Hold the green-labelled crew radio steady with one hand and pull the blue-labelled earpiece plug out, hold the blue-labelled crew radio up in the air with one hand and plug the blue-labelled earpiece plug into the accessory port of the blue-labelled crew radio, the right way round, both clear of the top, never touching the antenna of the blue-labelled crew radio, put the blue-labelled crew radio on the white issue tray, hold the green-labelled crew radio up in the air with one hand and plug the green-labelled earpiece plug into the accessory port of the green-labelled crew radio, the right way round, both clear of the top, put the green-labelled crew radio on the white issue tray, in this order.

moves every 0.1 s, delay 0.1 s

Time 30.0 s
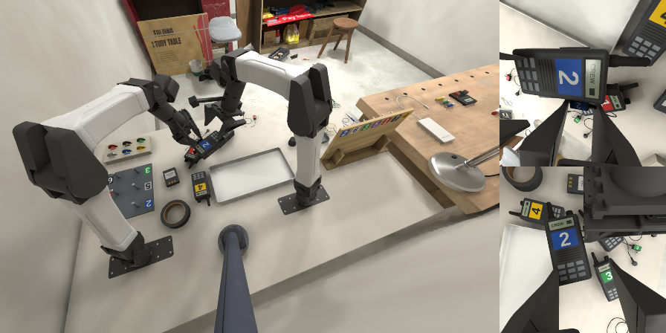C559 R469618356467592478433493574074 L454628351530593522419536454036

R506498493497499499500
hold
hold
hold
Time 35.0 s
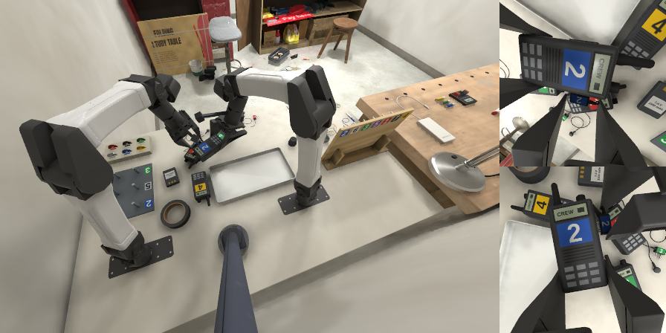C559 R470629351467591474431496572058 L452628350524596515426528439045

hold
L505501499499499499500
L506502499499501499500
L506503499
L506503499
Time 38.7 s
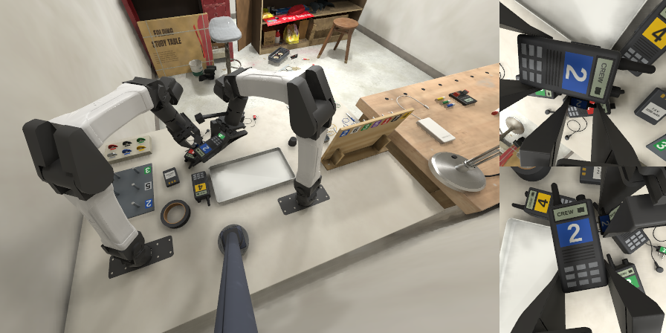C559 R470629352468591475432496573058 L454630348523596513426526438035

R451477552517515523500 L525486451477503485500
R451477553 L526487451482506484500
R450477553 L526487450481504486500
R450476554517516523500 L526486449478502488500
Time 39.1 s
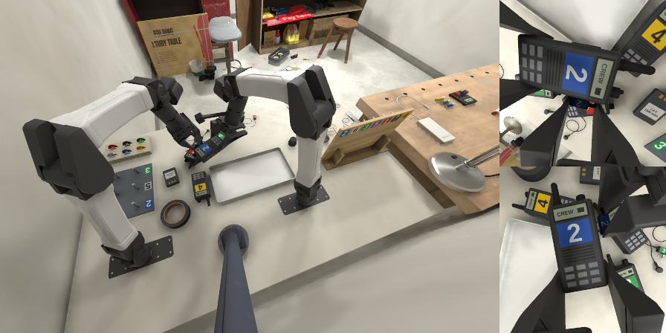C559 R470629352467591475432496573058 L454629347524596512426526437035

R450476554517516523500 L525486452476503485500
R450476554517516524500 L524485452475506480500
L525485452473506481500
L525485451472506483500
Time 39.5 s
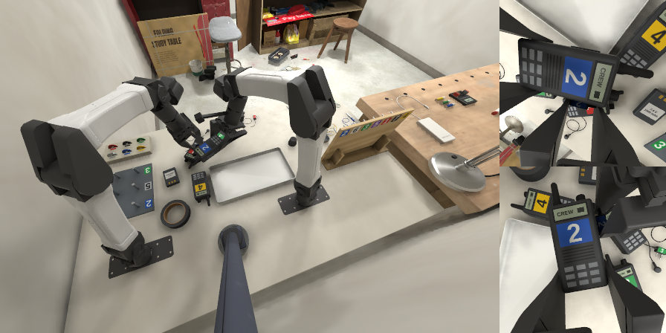C559 R470629353467591476432495573058 L454629347524596512426526438035

L526486449476503485500
L525488447481500485500
L525487447480500485500
L525486449477502485500
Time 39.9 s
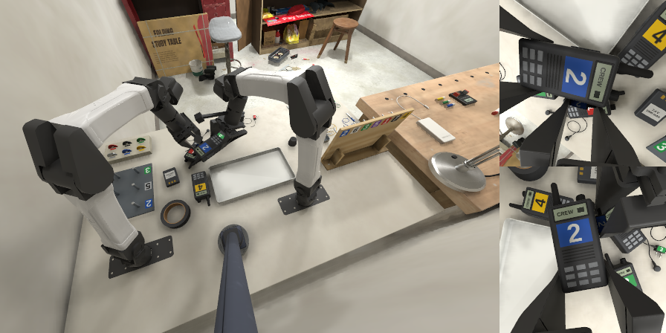C559 R470629353467591476432495573058 L455630347525596513427527438035

hold
L525486451474505485500
hold
hold
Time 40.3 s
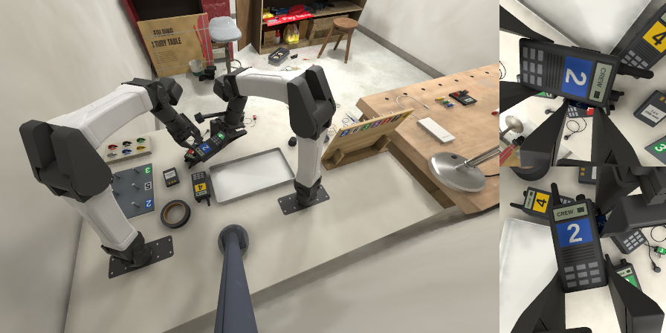C559 R470629353467591476432495573058 L455630347524596512427527437035

R457480543513513520500 L520488459480504488500
R464484534510510517500 L516491469485504490500
R472488524507508513500 L512494478490503493500
R480491514504505510500 L508497488494503495500
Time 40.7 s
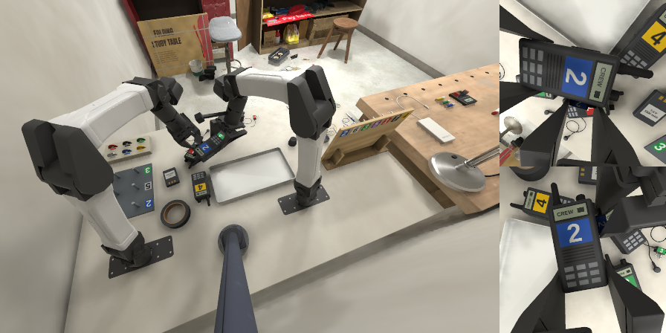C559 R470629353467591476432495573058 L454629347524596512427526437035

R487493505501502507500 L505499497498502497500
R494494497498500504500 L501500505502502499500
R498494492496498503500 L499500510504501501500
R501494488495497502500 L497500512506501502500
R502494488494497501500 L497501512
R501494489495497502500
R497494494496499503500 L500500506503501500500
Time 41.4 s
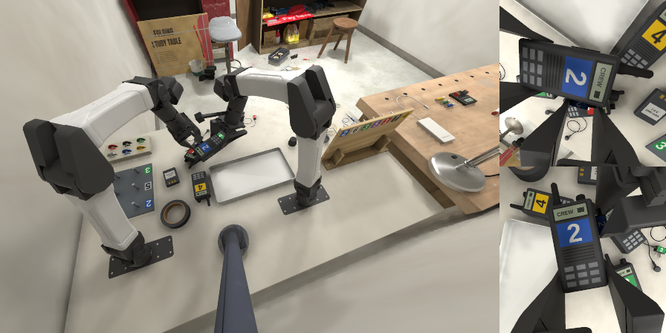C559 R470629351469591474431497572058 L453629349523596514427526437035

R493493499498500505500 L503500501501502499500
R492493500
R492493499499500505500 L502500501
hold
hold
L501500501501501499512
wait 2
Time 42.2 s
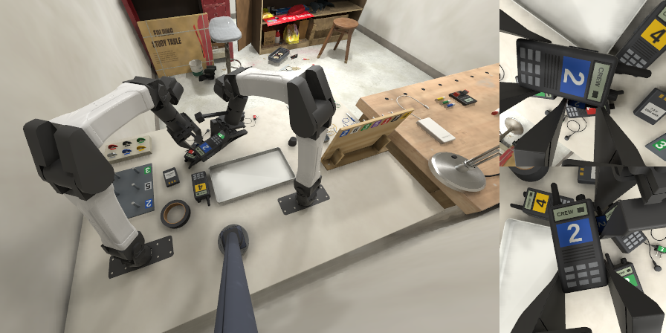C559 R470629352469591475431496572058 L454630349523596513426526438047

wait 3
L501499502
L497499505
R494494498 L490498509
R495494498 L479496510
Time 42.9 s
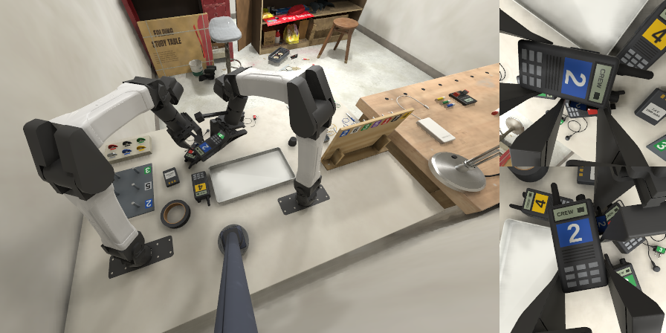C559 R470629352468591475431496572058 L453629349523596514426527438047

R497495496498499504500 L468496510500501499503
R507496490498497503500 L463496507499499499500
R517497483498496502500 L464498506497497497500
R529498474498495501500 L473501508496492495500
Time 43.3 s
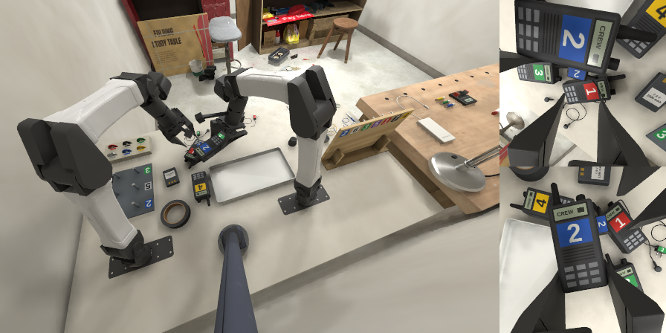C559 R471630351468591475431496572058 L444628354523596516429528436050

R538500468497495501500 L484505513494487493500
R542503467498496501500 L494507518494483491500
R542506469499496502500 L501507522493478489500
R534514476501497503500 L504508525493475488500
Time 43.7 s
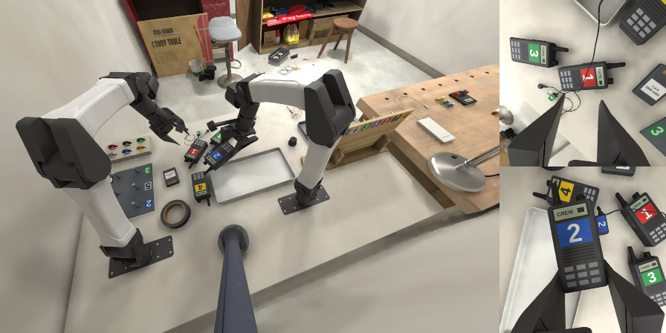C559 R483631343471592472429499570058 L437630358526595515438529427050

R524522483 L506508528493474488500
R514533490 L506508531493473488500
R507540495502499504500 L505508533493472487500
R503541497501499504500 L505508534493472487500
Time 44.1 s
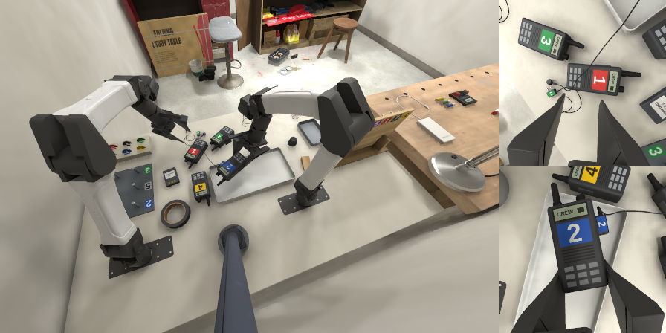C559 R494640335473591470428502569058 L438633366533593515461527412050

R500537499501499503500 L504508534492472487500
R497530500 L505507535492472487500
R496524500501499503500 L504507534492473486500
R496517501 L504509534491473486500
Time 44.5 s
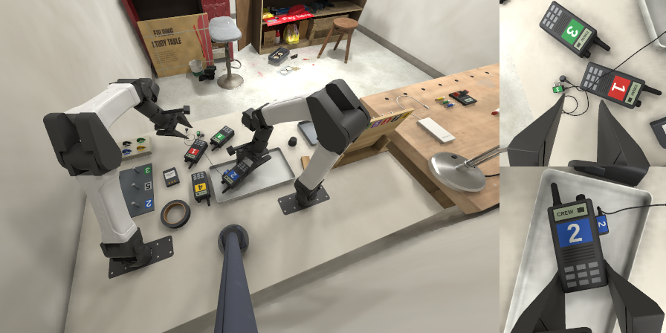C559 R495650334474591469428503569058 L438636373538591516484524404050

R497512501500500503500 L504513534491475487500
R497507501 L504520534490477488500
L504527532490480489500
L503530527491484491500
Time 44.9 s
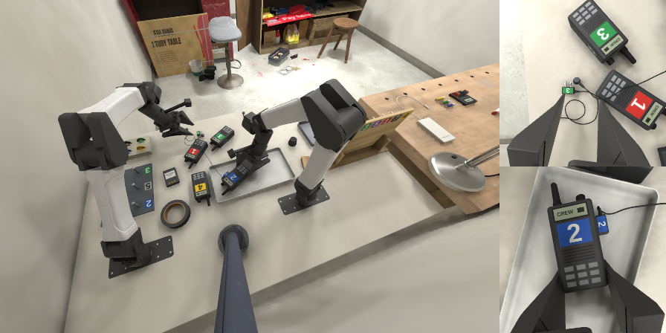C559 R495654333472590468428502569058 L438641382543588517507515401050

L502527521493488493500
L502518514495492495500
hold
hold
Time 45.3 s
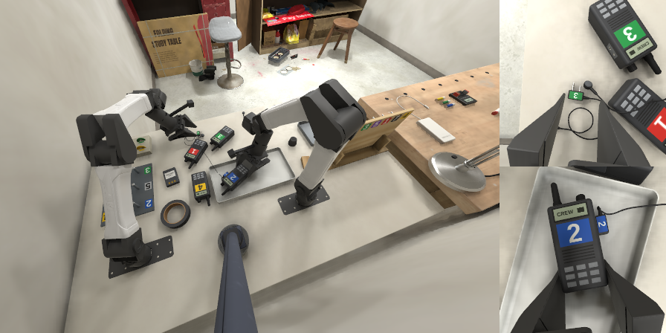C559 R494654333471590468428501569058 L439649387546587515519507402050

hold
hold
hold
R501501501501500499514
R501500501
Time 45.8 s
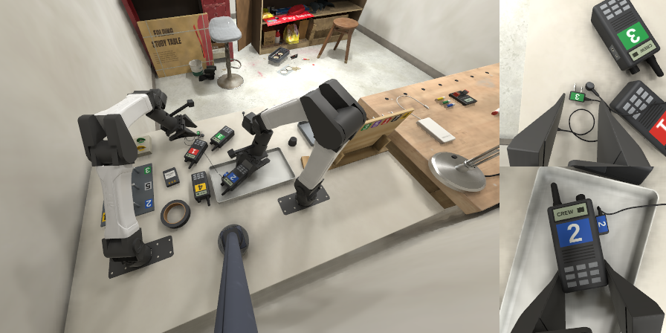C559 R494654333471590468428501569058 L439650388547587515520506402050

R502500500
R503498499500500498500
R504491498501500499500
R504483499503499500503
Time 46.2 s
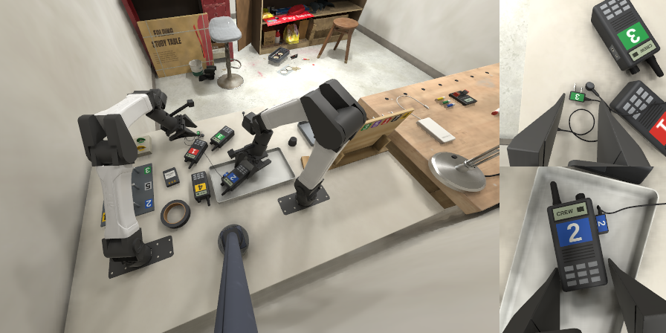C559 R495654333471590468427501569072 L439650388547587515520506402050

R503474505507499501500
R501469514509499500500
R498473527511498498500
R495480541511498494500
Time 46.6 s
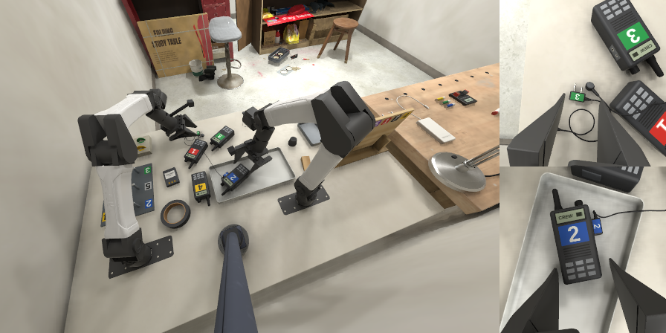C559 R494647335469591474427495569075 L439650388547587515520506402050

R492490555511497491500
R490498565512497489500
R488501570512496489500
R487502571513495489500
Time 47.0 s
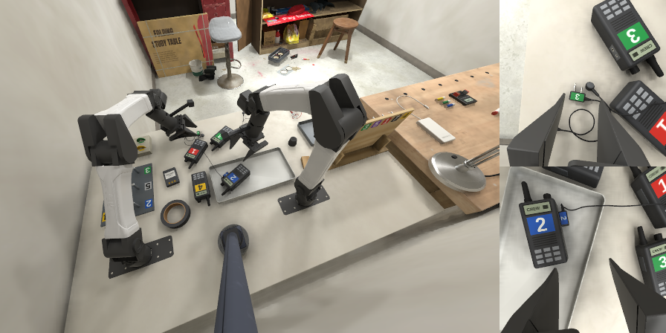C559 R489641350472595484427490567075 L439650388547587515520506402050

R486501571514495489500
R487502569514495489500
R486505567513496490500
R486509562512496491500
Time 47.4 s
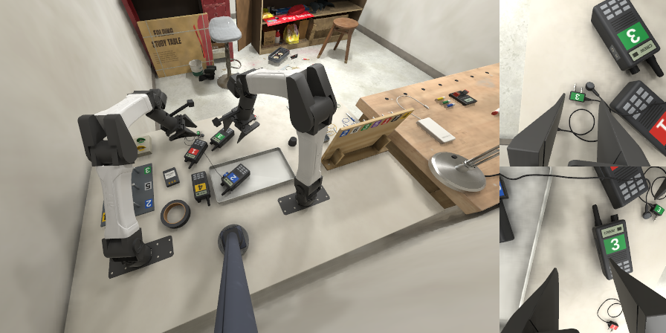C559 R482640373479598497424485563075 L439650388547587515520506402050

R489514549508497492500
R493517534
R499514518
R502510507500499496500
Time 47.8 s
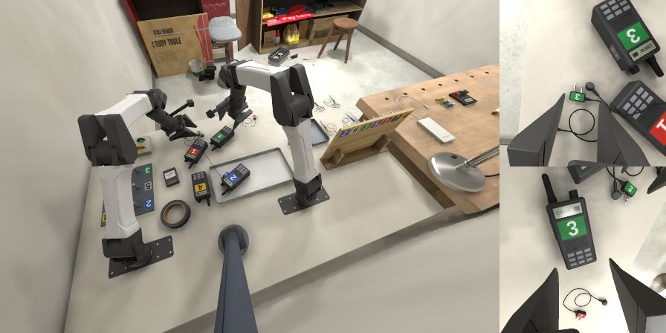C559 R476643391484598508422483560075 L439650388547587515520506402050

hold
hold
hold
hold
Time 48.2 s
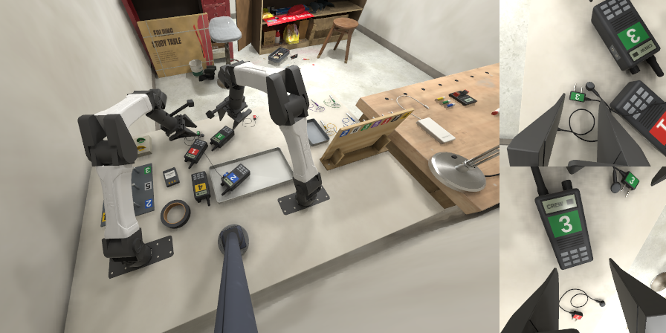C559 R476645393486599508421484560075 L439650388547587515520506402050

R501501494498499495500 L502503503504500500500
R499501489496499493500 L503506504507501502500
R498502491497499493500 L503508504508501502500
R498503493498499495500 L501505508510500502500
R500506498499500497500 L500506510
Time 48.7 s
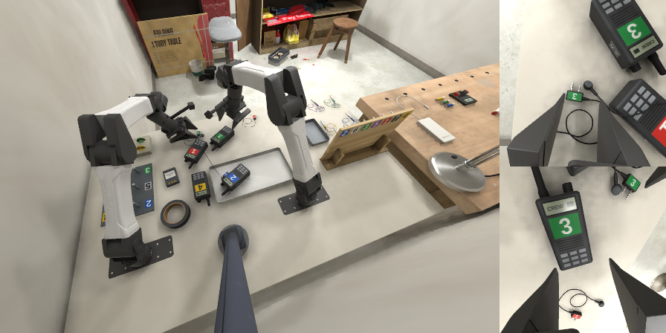C559 R475645391489599507420487558075 L440652387547587516519507402050

R500509502501500499500 L499507510506500501500
R500516503501501500500 L498506509
R500522503 L497506508
R499523503501501500500 L498507505
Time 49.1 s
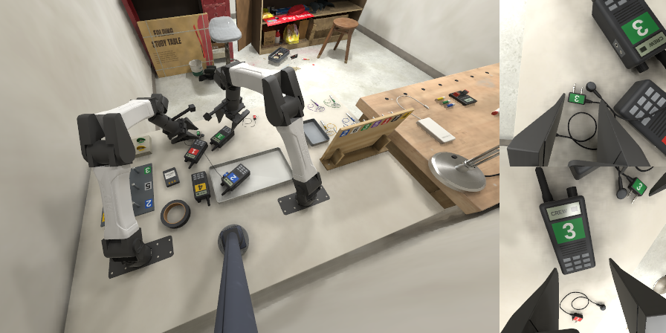C559 R475646390491599506419489558075 L440654388546586520519513403050

R498522503501500500500 L500506504
R498518503501500500500
R499515502 L500503503
R500510502
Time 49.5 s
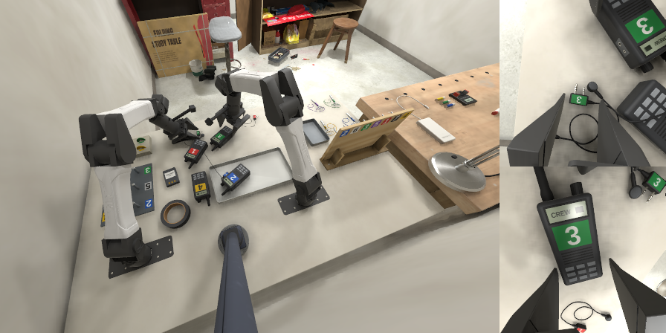C559 R475653390492600505419491558075 L440655389546586520519513403051

R500506502501501500500
R499503503
hold
hold
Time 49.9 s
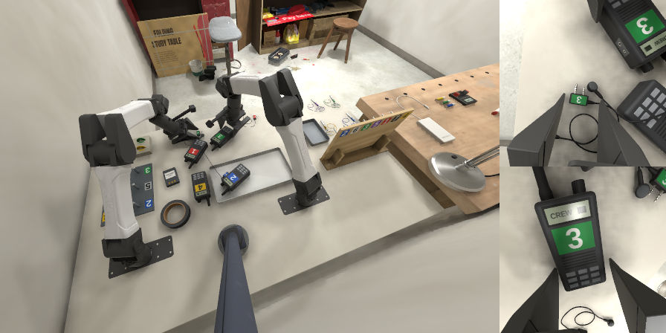C559 R475655390492600505419491558075 L440655389546586520519513403050

L500504503
L500504502501500500500
hold
hold
L499504502
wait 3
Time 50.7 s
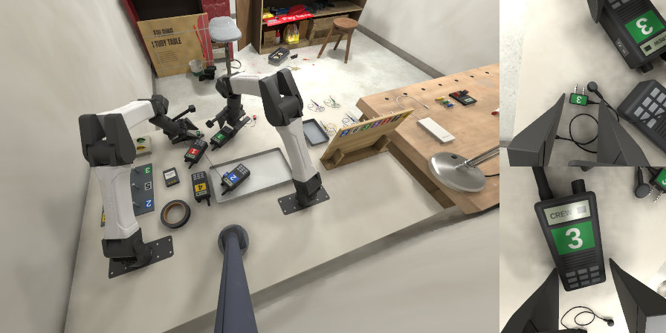C559 R475655390492600505419491558075 L440655388547586520519513403050

L499505502
hold
L500506502
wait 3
L499506502
L500507502500500502500
hold
hold
R499502502500500500460 L500506502500500502460
R499502502500500500460 L500506502500500502460
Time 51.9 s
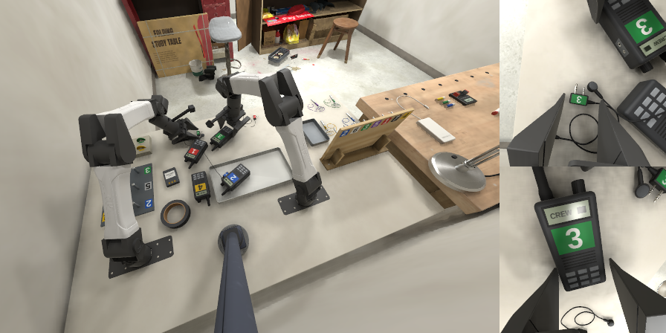C559 R475655390492600505419491558075 L440655388548585520519512403051

R499502502500500500460 L500506503501500502462
R499501502501500500490
R499502502501501500490
R500502502501501500490
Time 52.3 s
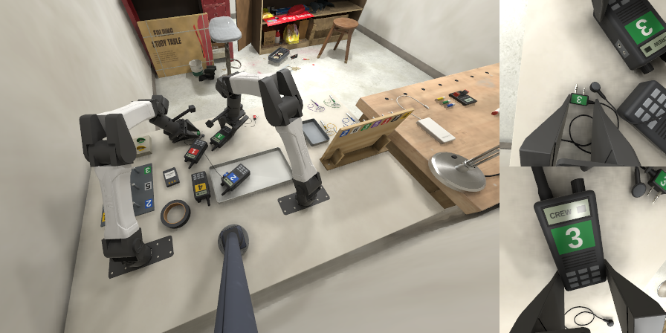C559 R475655390492600505419491558060 L440655389548585520519512403035

R500502502
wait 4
R498493501502499501500 L499497500501500503500
R497483500504498503500 L498488497502500504500
R497469499506496505500 L498476494504500504500
R496458498508494507500 L498464490505501505500
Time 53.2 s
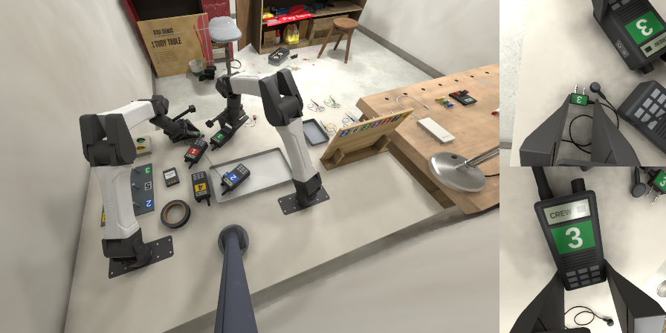C559 R475653390491599506419489558059 L440654388547586521519514403035

R493455493508490508500 L497459484505501505500
R489458486507487508500 L497460477503502506500
R485466477505482507500 L495464464500503507500
R481473468504479507500 L494469453496503508500
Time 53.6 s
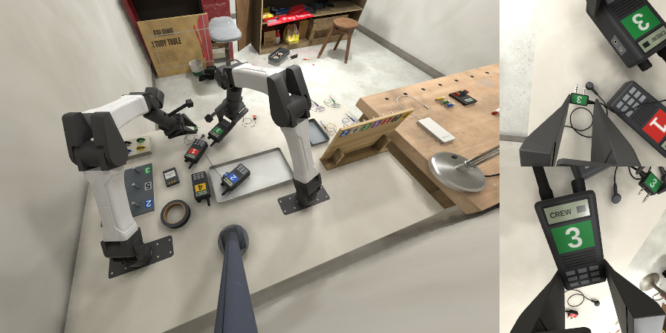C559 R474642389485598513416480551059 L440643385544586526518520404035

R479478463502476506500 L492474440493504509500
R478479461502474506500 L491477431492504510500
R478480462502474506500 L491480426491505510500
R479481461503474507500 L491481425491505511500
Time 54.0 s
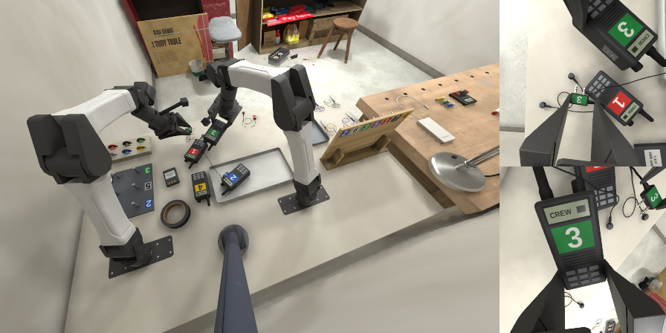C559 R469635380478597514409475532059 L439633371539589523515519403035

R480482461503474507500 L491481426492506511500
R479483462503474507500 L490481427493506511500
R479485468503477507500 L491482432495506510500
R482487474502480506500 L494485440495506509500
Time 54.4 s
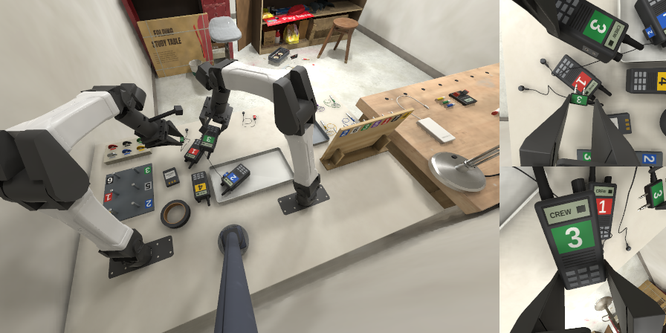C559 R463631369471595510405470509059 L437626351532593517509514401035

R487489483502486506500 L499491458496505508500
L504496478
R494492496 L509501498
L513502513
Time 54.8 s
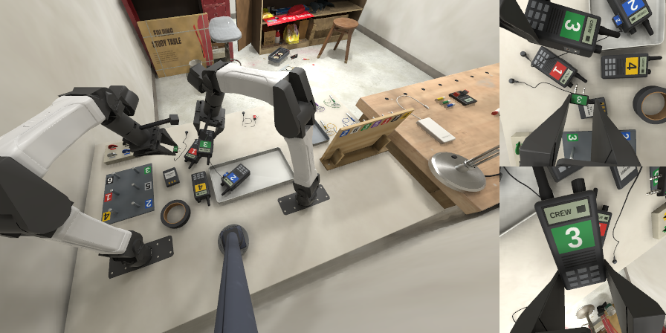C559 R460629362467594507406468493059 L437621337527596513504512401035

L513503519499500502500
L511503519
L506503513
hold
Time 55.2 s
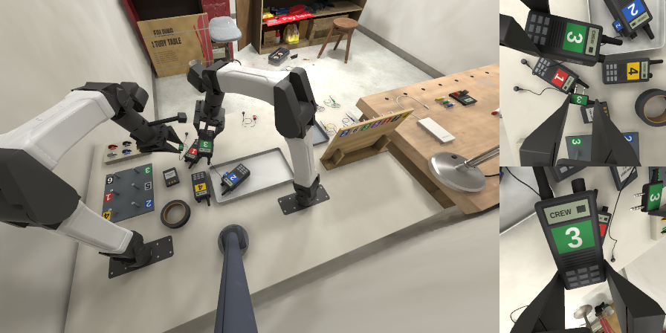C559 R460629362467594507406468492059 L441622342525596511501511401035

hold
hold
hold
hold
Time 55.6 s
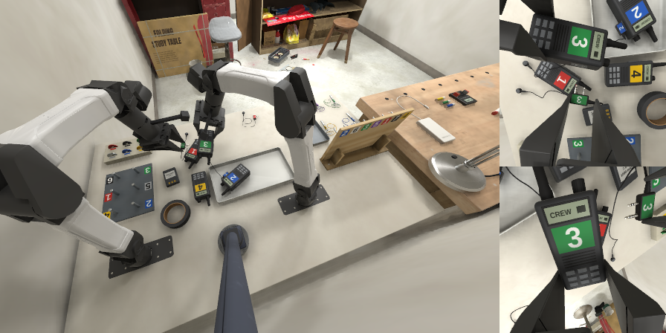C559 R460629362467594507406468492059 L442622342525596511501511401035

hold
hold
hold
hold
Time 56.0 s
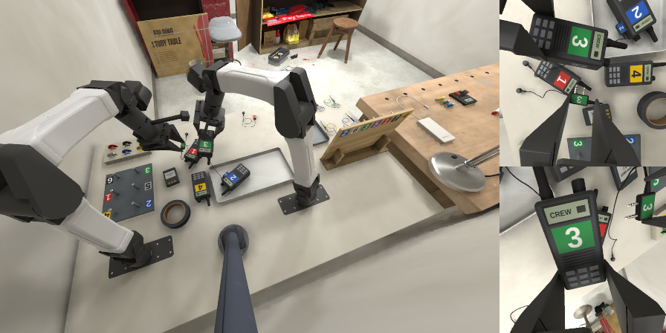C559 R460629362467594507406468492059 L442622342525596511501511401035

hold
hold
hold
hold
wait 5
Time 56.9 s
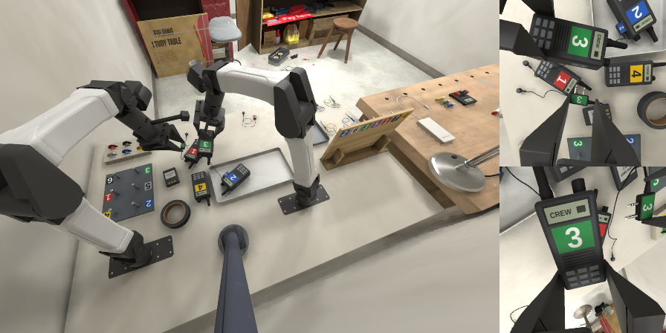C559 R460629362467594507406468492059 L442622343525596511501511401035

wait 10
L503501504502498500500
L507502506504498498500
L510504507506497498500
L510504509507497497500
L509503510507497498500
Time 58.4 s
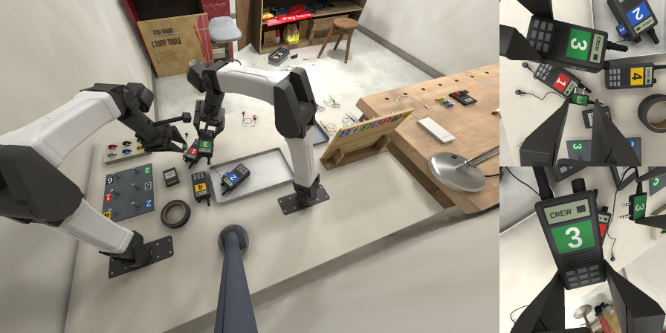C559 R460629362467594507406468492059 L443623342526596512502512401035

L507502511
L507502509504499499500
L506502506
L505502504501500500500
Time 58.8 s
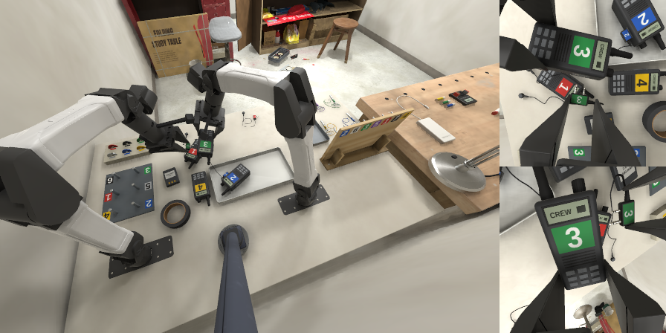C559 R460629362467594507406468492059 L445624344526595516503516401035

L504502503
L503501503500500500500
hold
hold
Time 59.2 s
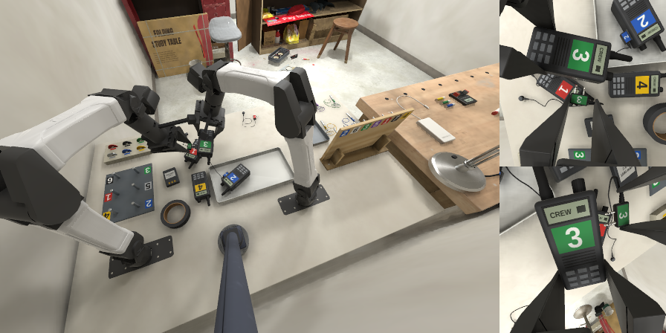C559 R460629362467594507406468492059 L447625344527595516502516401035

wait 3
L503502503500500500500
L505503504500501500500
L507503504
R494495500 L507502504500501499500
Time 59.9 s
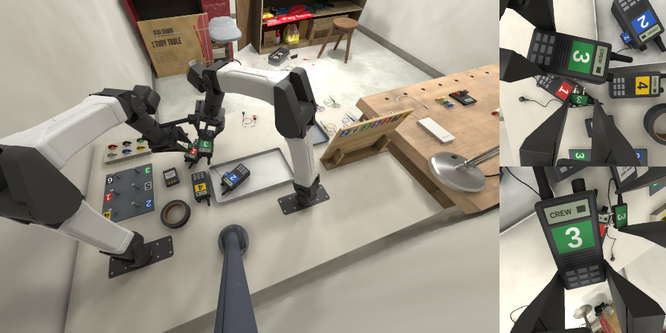C559 R460629362467594507406468492059 L447625344527595516502516401035

R492494500500500505500 L507500502
R489493500500500506500 L506499501501501498500
R488492501 L506497501
L505495502502501497500
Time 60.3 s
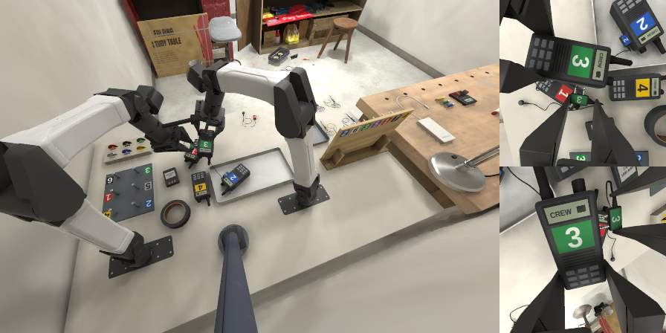C559 R460629362467594507406468491059 L449626345527595515500516401035

L503495504
L502496505501500498500
R489494501499501506500 L501499504500500498500
R489494500 L502502503499500498500
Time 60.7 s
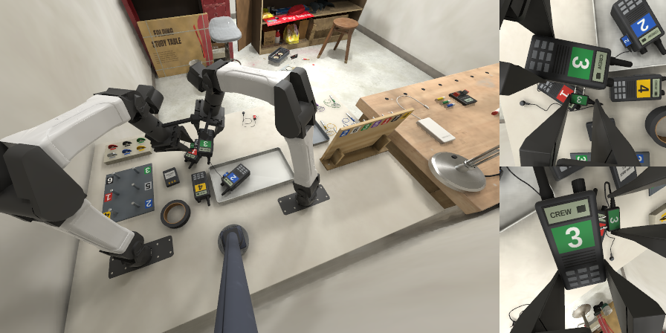C559 R460628362466594507406467491059 L449625345527595516500516401035

R489494500499502506500 L503503500
R488494499499502507500 L504502497
R486492500499502508500 L506501498500501498500
R483490501499502509500 L507498499500502497500
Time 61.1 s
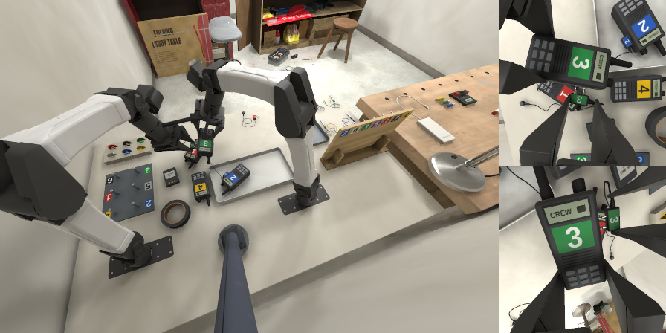C559 R460629362467594508406467491059 L449626345528595515501516401035

R482489502499502510500 L506497501
L506497501
R482489501
hold
hold
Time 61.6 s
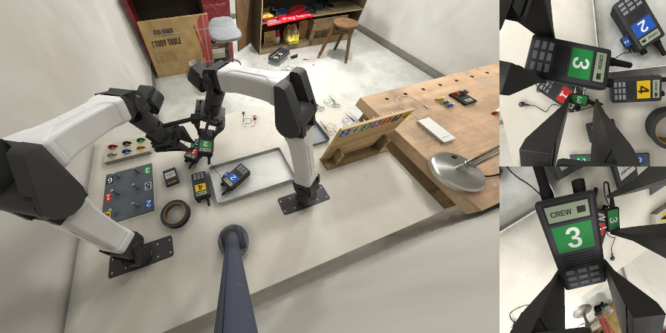C559 R460629362466594507406467492059 L449626345528595515500515401035

R475486502499503513500 L514496500502501496500
R469482503499504516500 L522495500503501495500
R462477504499505519500 L526493500503501493500
R456473505499506523500 L526491500503501491500
R450469507499507526500 L527489501502502488500
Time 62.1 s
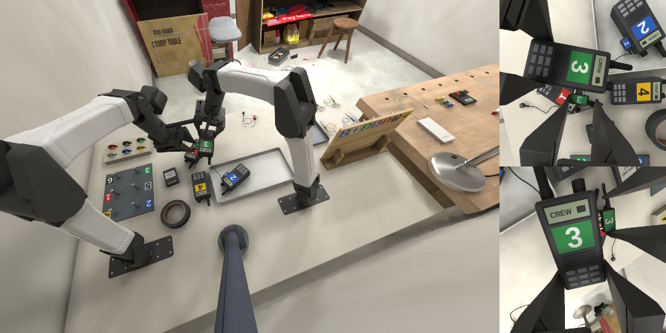C559 R460629362467594506406467491059 L451626345526595516500517401035

R444466509499508529500 L528488501502503485500
R440462509498509532500 L530487501500503482500
R436459510498509534500 L531486500500502480500
R434458509498509535500 L533484500502506482500
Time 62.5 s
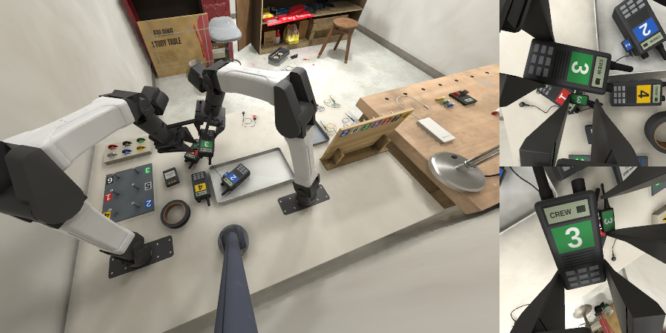C559 R460628362466594507406467492059 L452626345526595517502517401035

R434457509 L534483501505509485500
R433457509 L535483501503507486500
R433456509497509535500 L533484500500504485500
R433456509497509536500 L531484500502506481500
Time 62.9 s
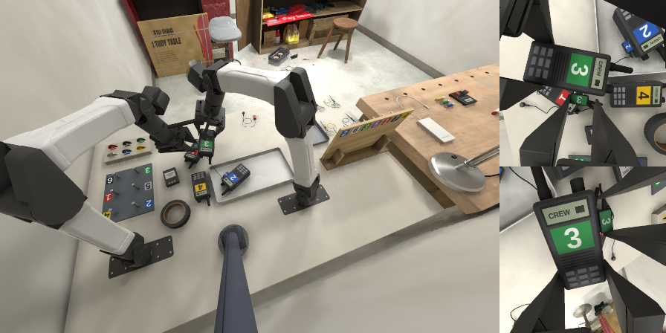C559 R459628362466594507406466492059 L453626345526595517502518402035

R433456509 L529485499504510478500
R433456509 L529485500502511477500
R433456508 L530485500499510479500
L533484498501508483500
